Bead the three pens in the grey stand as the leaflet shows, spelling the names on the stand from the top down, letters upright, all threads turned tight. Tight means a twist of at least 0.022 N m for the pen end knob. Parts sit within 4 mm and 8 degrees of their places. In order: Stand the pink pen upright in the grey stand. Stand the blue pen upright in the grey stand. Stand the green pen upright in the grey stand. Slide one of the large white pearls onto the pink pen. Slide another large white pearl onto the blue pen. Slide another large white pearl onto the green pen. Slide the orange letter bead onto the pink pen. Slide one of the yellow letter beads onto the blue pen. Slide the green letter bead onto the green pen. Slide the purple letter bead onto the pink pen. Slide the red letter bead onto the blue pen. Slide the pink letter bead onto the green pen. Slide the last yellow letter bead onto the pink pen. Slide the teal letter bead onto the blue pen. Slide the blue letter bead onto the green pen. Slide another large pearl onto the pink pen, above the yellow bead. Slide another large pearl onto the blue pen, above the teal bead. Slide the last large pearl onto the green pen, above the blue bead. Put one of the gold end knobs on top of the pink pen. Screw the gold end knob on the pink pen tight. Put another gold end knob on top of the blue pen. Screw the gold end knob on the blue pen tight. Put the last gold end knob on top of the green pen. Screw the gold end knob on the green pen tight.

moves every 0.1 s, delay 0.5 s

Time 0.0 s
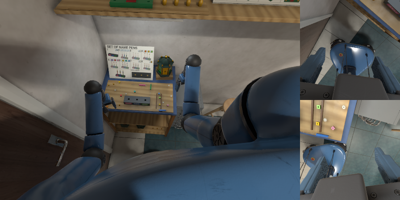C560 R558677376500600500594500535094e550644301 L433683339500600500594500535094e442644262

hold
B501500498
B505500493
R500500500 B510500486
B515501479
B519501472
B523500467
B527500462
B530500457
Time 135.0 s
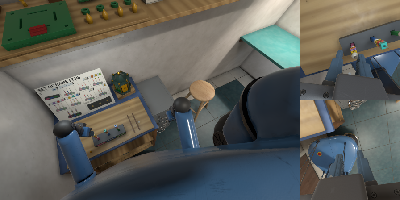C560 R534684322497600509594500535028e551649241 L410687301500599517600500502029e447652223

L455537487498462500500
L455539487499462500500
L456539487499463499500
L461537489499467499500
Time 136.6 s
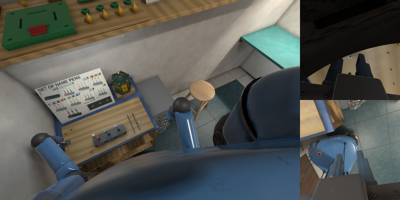C560 R534684322497600509594500535028e551649241 L358722287491600500507500600029e427649241

L500510500500500500487
L500506500
hold
L500500500
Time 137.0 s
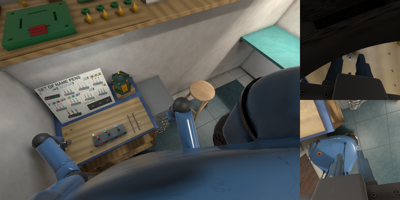C560 R534684322497600509594500535028e551649241 L358724287491600500507500600029e427649241

hold
L500500500500500500497
hold
L500500500500500500497
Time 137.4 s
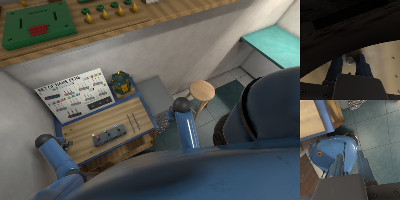C560 R534684322497600509594500535028e551649241 L358728287491600500507501600029e426648241

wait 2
L501490500
L503480501
L514473504
L527468508
L536465511
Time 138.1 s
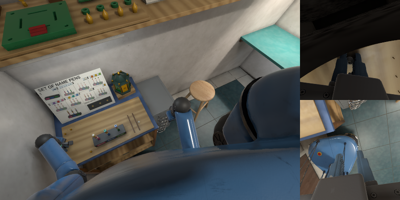C560 R534684322497600509594500535028e551649241 L358728287491600500507501600015e426648242

L541464512
L543464513
L544463513
L544464513
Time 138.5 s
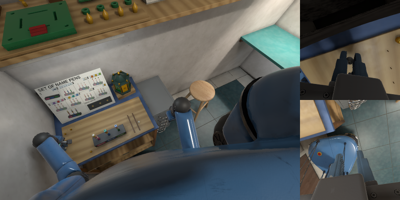C560 R534684322497600509594500535028e552649241 L361721288491600500507500600015e429649240

L544465513
L547470514
L551477516
L554487517500501499500
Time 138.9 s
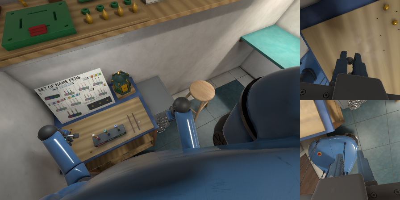C560 R534684322497600509594500535028e551649241 L378705293490600500507500600015e438651235

L554494516
L549498514
L541500513
L530501510
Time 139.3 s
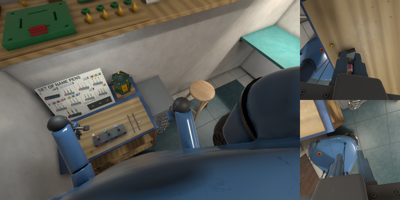C560 R534684322497600509594500535028e551649241 L398690299490599500507500600015e443651232

L520501506
L510500503
hold
hold
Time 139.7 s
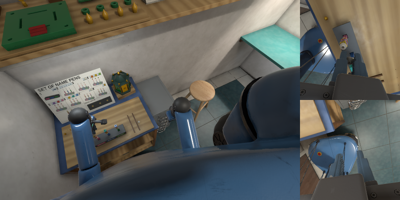C560 R534684322497600509594500535028e551649241 L420686306490599500508500600015e444651231

L500500500
L500501500
L500505500
L500509500
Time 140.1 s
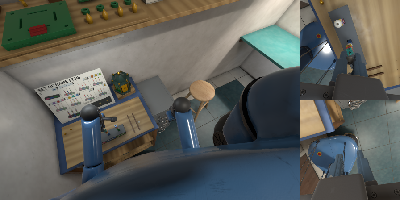C560 R534684322497600509594500535028e551649241 L430686308490600500508500600015e445651233

L500510500
L500508500
L500508500
L500508500
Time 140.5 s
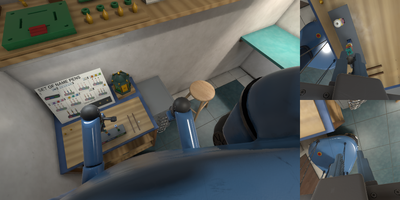C560 R534684322497600509594500535028e551649241 L430686309491600500508500600015e445651233

L500509500
L500509500
L500505500
hold
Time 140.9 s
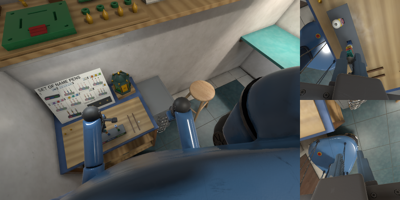C560 R534684322497600509594500535028e551649241 L430691309491600500508500600015e445651232

hold
L500500500500500500513
hold
L500499500
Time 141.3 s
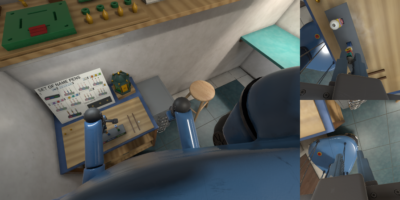C560 R534684322497600509594500535028e551649241 L430694309491600500508500600015e445651231

hold
hold
hold
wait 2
L501490500
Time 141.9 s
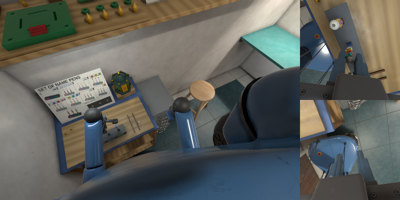C560 R534684322497600509594500535028e551649241 L430694309491600500508500600027e445651231

L503480501500503500500
L511479506500516500500
L519484511500530501500
L524492514501536501500
L525498514501538501500
L526500514501539501500
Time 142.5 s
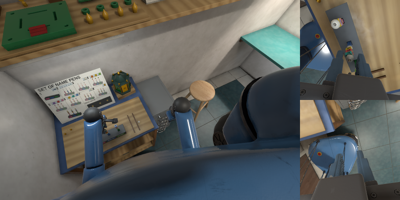C560 R534684322497600509594500535028e551649241 L430691309491600501509500600028e445651231

L526500514501538501500
L526499514501538501500
L526499514501539500500
L526501514501539500500
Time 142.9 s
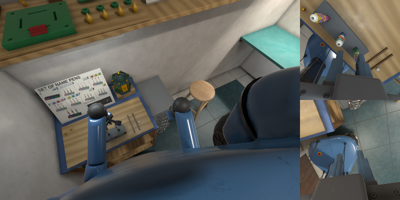C560 R534684322497600509594500535028e551649241 L438686314491599506551500586028e445651234

L526502514501538500500
L527505514501538500500
L527510513502538499500
L527519513502538499500
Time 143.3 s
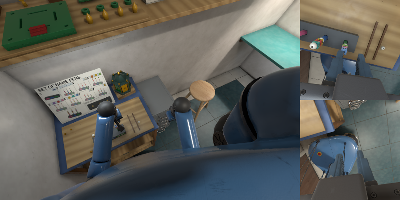C560 R534684322497600509594500535028e551649241 L450686320494599511590501543028e446651237

L527529512501539499500
L526540513501538499500
L526548512501537499500
L524549511501535499500
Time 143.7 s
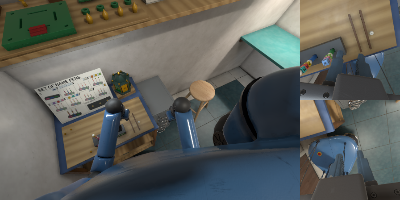C560 R534684322497600509594500535028e551649241 L462688326502599514599501485028e448650241

L520545509501530499500
L512534505501519499500
L505523502501508499500
L501511501
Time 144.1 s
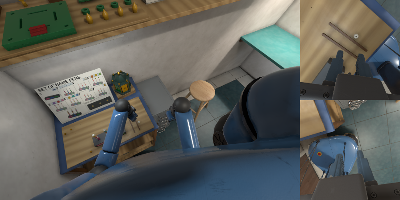C560 R534684322497600509594500535028e551649241 L474703332511599512574500433028e450649246

hold
L499500499
L500500499500500500500
L500501500
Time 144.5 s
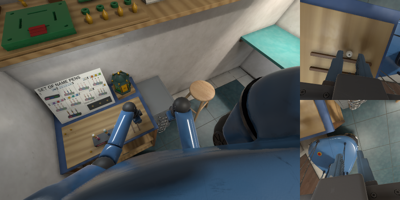C560 R534684322497600509594500535028e551649241 L481720334515599507545500410028e452647254

L500507500
L500513500
L500513500
L500510500500500500488
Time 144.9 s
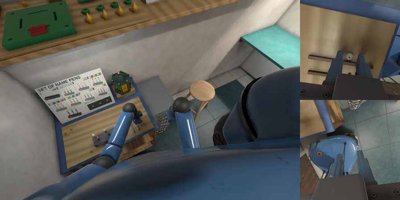C560 R534684322497600509594500535028e551649241 L481722335516598508544500410028e453647255

L500505499
L500502500
hold
hold
